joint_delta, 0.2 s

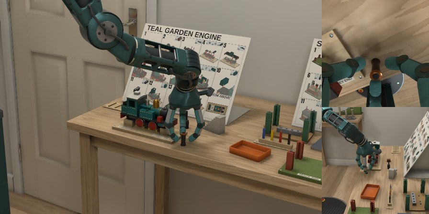R joints 23 25 47 42 -62 95, 511 -113 832, 0 0 -100, -70 -71 0, 33, tips 0 -25 152, 21 12 152, -22 13 152. Torso joints 837. Base. Camera -600 -1058 1433, 69 64 -33, 69 -73 2

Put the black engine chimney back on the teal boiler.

R500500501500500500495t500504500i497499500m503498500 B500500500
